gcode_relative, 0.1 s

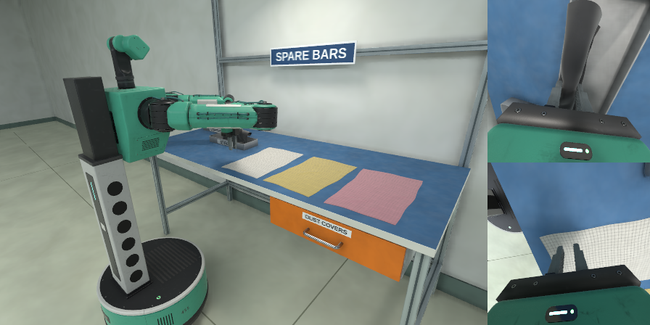R 475 -213 893, 0 0 -100, 100 -3 0, 20. L 769 57 887, 21 -1 -98, -98 1 -21, 27. Base. Camera -477 -1220 1332, 67 65 -36, 68 -73 -5

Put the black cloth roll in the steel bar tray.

T2 G91 G1 X-2.1 Y0.1 Z-4.7 A0.0 B0.0 C0.0 S17.9
